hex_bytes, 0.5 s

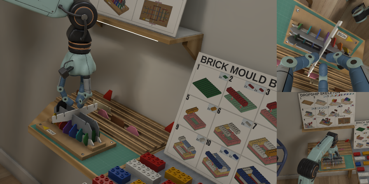R -131 448 961, -2 100 0, -69 -1 72, 15, tips 0 -17 146, 13 8 146, -13 8 146. Base. Camera 1322, 4 39 92, 99 -10 0

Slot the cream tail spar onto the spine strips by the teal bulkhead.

6458DA7ED7C36EDC15E3A80080F807800800800800800800800800800
